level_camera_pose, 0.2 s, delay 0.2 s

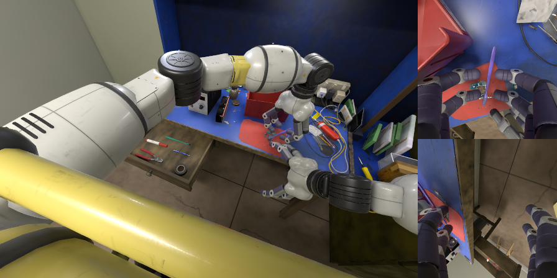R 306 679 364, -20 77 61, -20 57 -79, 202, tips 30 -117 234, 29 117 235, -29 117 235, -29 -116 235. L 365 624 545, -3 100 -2, 62 1 -78, 31, tips 29 29 211, 29 -28 210, -29 -28 210, -29 29 211. Camera 1401, 0 78 63, 100 0 0
R577670341480577561480557421202t500500500i500500500m500500500r500500500 L591656386497600498562501422031t500500500i500500500m500500500r500500500

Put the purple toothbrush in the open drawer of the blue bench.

R576670341480578560479556420202t500504501 L591660386498600499562501422032i500499500m500499500
